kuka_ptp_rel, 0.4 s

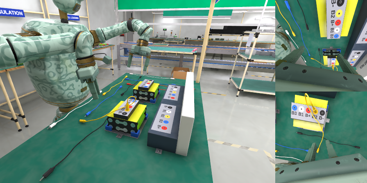R joints 105 64 -87 131 122 -105 77, 421 -240 175, 16 6 -98, 39 -92 0, 32. L joints 124 37 -111 102 147 -80 150, 475 104 211, -12 -34 -93, 95 -32 -1, 110. Torso joints 268. Base. Camera 752 -695 431, -29 86 -41, 95 32 1

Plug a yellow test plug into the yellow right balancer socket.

R: PTP_REL {A1 3.10, A2 -5.85, A3 -6.95, A4 -4.96, A5 12.42, A6 -6.60, A7 11.39}
